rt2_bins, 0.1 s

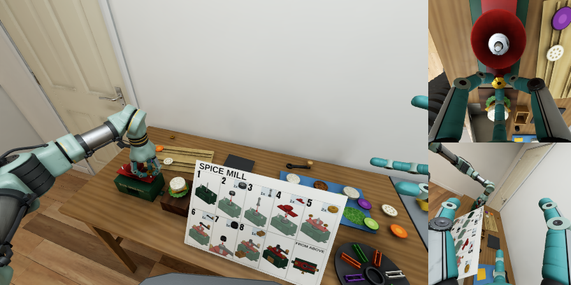R 361 -291 462, 44 90 -7, 90 -43 9, 142, tips 0 -82 147, 71 41 147, -71 41 147. L 569 292 130, 0 0 -100, 96 28 0, 21, tips 0 17 147, 17 -10 145, -17 -9 147. Base. Camera 111 6 668, 77 6 -63, 7 -100 0

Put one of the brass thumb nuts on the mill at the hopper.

0 128 128 128 128 128 128 0 128 128 128 128 128 128 128 128 128 128 128 126 128 128 128 243 128 128 128 129 128 129 128 128 128 128 128 128
